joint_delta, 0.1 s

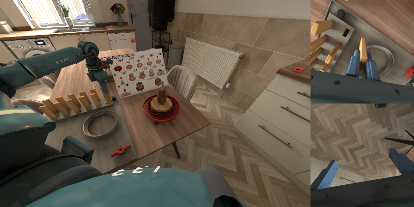R joints -1 117 24 115 -55 97 -147, 327 -352 342, 0 0 -100, 0 100 0, 110. L joints 96 83 -91 94 -89 94 -7, 407 492 170, 0 0 -100, -32 -95 0, 11. Torso joints 336. Base. Head 26 43. Camera 104 36 509, 66 32 -68, 43 -90 0

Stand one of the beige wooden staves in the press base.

L501491512550507510652489 B500500500 E499500
